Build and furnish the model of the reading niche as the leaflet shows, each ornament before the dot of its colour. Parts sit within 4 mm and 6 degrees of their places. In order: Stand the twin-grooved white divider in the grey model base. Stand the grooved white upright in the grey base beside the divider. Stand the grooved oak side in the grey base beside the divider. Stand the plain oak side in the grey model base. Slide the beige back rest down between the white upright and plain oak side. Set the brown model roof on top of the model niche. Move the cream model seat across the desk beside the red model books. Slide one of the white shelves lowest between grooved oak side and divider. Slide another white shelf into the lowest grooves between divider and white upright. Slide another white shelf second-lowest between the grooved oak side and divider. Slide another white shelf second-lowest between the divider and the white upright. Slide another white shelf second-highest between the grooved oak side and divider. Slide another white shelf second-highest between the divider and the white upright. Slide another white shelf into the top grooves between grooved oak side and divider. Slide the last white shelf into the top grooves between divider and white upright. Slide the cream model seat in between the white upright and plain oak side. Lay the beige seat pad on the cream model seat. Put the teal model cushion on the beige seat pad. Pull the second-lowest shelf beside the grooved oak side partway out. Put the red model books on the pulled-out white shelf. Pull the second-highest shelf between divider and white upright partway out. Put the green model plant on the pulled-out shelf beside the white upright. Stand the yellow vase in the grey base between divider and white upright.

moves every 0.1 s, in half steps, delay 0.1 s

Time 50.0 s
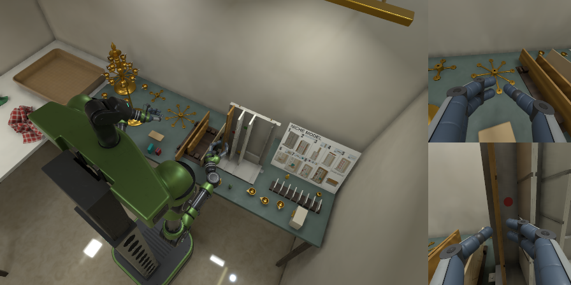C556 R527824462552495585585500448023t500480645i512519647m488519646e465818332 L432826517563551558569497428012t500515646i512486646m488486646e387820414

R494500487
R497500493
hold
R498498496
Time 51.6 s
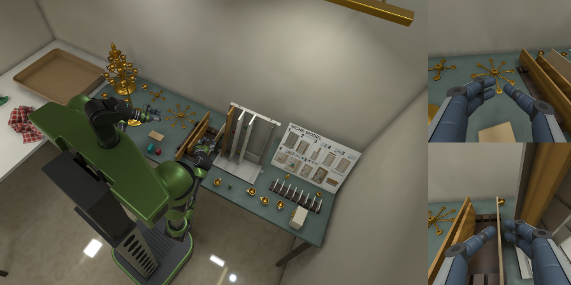C556 R507829474544555571587494451013t500485646i512515647m488515646e474820346 L432826517563552558569498428012t500515646i512486646m488486646e387820414

R438518591428510533500
R433518585428510533500
R430516581426508532500
R432514575426508532500
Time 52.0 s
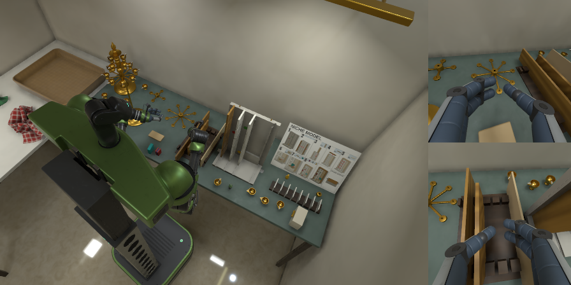C556 R497834488535585539586488450013t500485646i512515647m488515646e479814377 L432826517563552558569497428012t500515646i512486646m488486646e387820414

R436514573429508531500
R444522567433508529500
R454534558439506526500
R469548538458504518500
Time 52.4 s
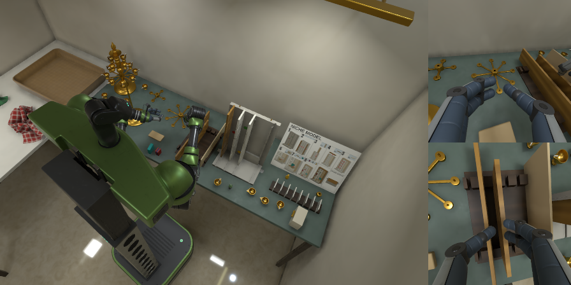C556 R487838499521598501586482452013t500485646i512515647m488515646e480797406 L432826517563552558569497428012t500515646i512486646m488486646e387820414

R483558515476502511500
R493558500
R498548496
R499532497
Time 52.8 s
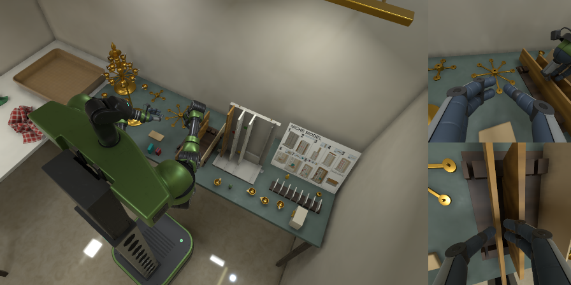C556 R484846502517598490586481453013t500485646i512515647m488515646e481790413 L432826517563552558569497428012t500515646i512486646m488486646e387820414

R501522498
R502514497m500501501
hold
R503504495
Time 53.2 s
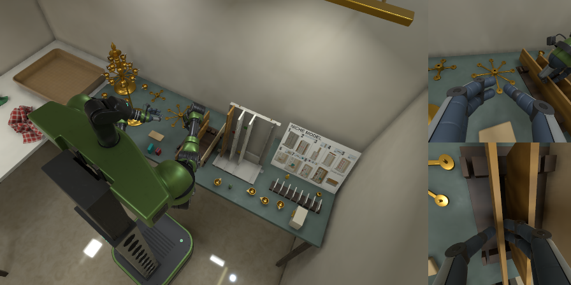C556 R484850502517598490586481453011t500485646i512513646m488513646e481790413 L431826517563551558569497428012t500515646i512486646m488486646e387820414

Rm500502501
Ri500502501
hold
Ri500503501m500502500
hold
R504502493502500501500
R507500493503500502500i500503500m500503500
hold
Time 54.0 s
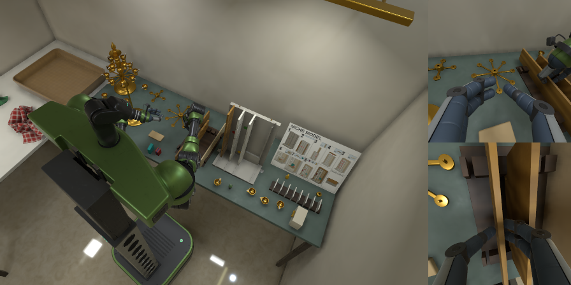C556 R484850502517598490586481453011t500485646i512514647m488513646e481790412 L432826517563551558569497428012t500515646i512486646m488486646e387820414

R507500493503500502500
R507500493
Ri500505501m500505502
R507500493
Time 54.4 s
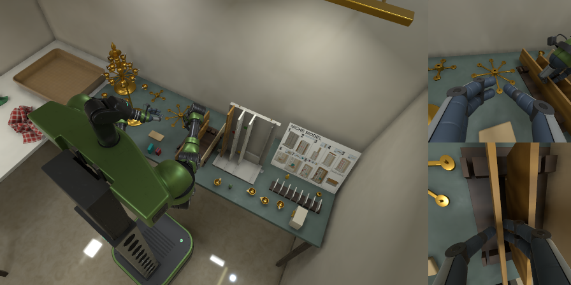C556 R484850502516598492586482453010t500485646i512512646m488512646e481791412 L431826517563551558569497428012t500515646i512486646m488486646e387820414

Ri500506502m500506502
hold
Ri500507502m500506502
Rt500504500i500501501m500500501
Rt500505500i500497501m500496501
Rt500505500i500496500m500495500
Rt500501500i500500499m500499500
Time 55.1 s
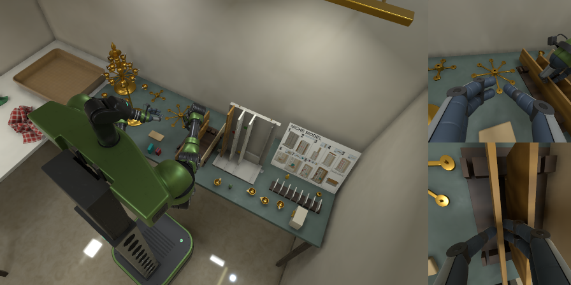C556 R484849502516598492586482453006t500487646i512511647m488511647e481791412 L432826517563551558569497428012t500515646i512486646m488486646e387820414

Rt500509496i500495498m500494497
Rt500518491i500490495m500489494
R503500495501502503500t500525486i500485492m500483491
R506486494505500508500t500523487i500485492
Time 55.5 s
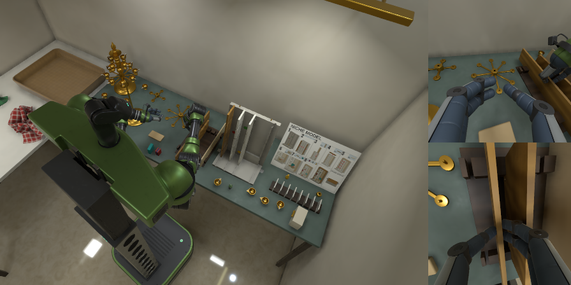C556 R484850502516598492586482453004t500488645i512509646m488509646e481791412 L432826517563551558569497428012t500515646i512486646m488486646e387820414

R506470494508500514500i500484493
R507450493512500519500i500484493m500483492
R505436489515500521500
R494420472524500518500
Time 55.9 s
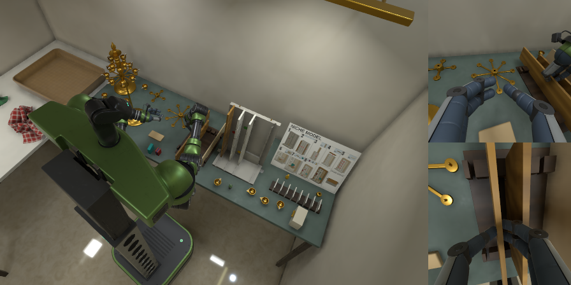C556 R485845501508600496587490452003t500489645i512509646m488509646e483793409 L432826517563552558569497428012t500515646i512486646m488486646e387820414

R481406451535498512500
R471404425544496509500
R468406407552492507500
R476412395555488506500
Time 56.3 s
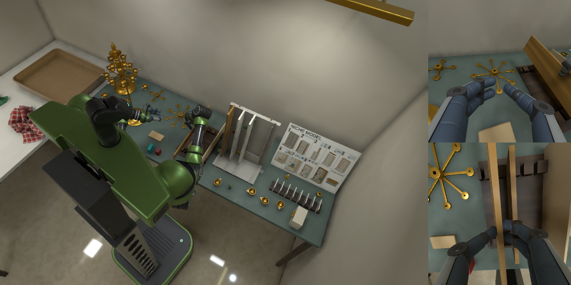C556 R483832496502599512588504453003t500489645i512510646m488509646e483802399 L432826517563552558569497428012t500515646i512486646m488486646e387820414

R489416389557484503500
R508424385558484498500
R527432382558484494500
R543442378557488488500
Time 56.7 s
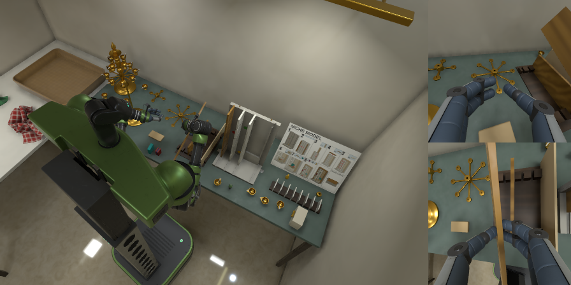C556 R480818479497590543591520464003t500489645i512510646m488509646e481814376 L432826517563551558569497428012t500515646i512486646m488486646e387820414

R552450375557492484500
R561458376558496482500
R570462376558498479500
R579466382556502478500
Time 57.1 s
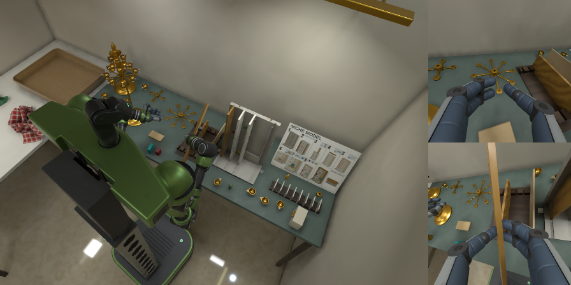C556 R488809460500572569594523476003t500489645i512510646m488509646e476819350 L432826517563551558569497428012t500515646i512486646m488486646e387820414

R590470386554504477500
R599476394552508478500
R610480404550512477500
R620486417544514478500
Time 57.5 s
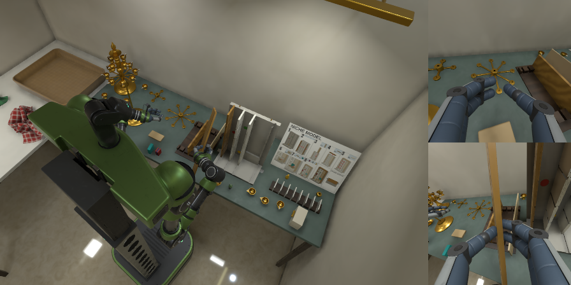C556 R504803440509544590597518482003t500489645i512510646m488509646e459818332 L432826517563551558569497428012t500515646i512486646m488486646e387820414

R629490430540518478500
R637494444532520480500
R642498454526522481500
R645504468521524482500
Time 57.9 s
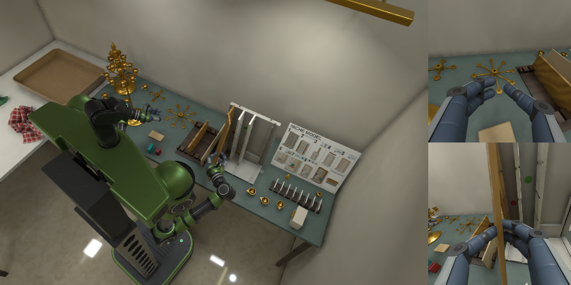C556 R522801430519524595597512478003t500489645i512510646m488509646e456818336 L432826517563551558569497428012t500515646i512486646m488486646e387820414

R648508479518524483500
R648510489512526484500
R646512497511526486500
R642514504507526488500t500521489i500483492
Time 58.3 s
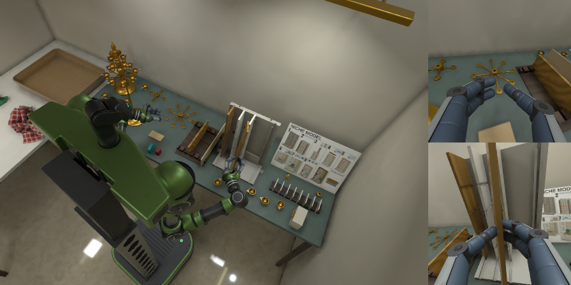C556 R550802426535510593593505465003t500489645i512510646m488509646e469819343 L432826517563552558569498428012t500515646i512486646m488486646e387820414

R635518511506526490500
R614522517503522492500
R587524519501518494500
R553522514
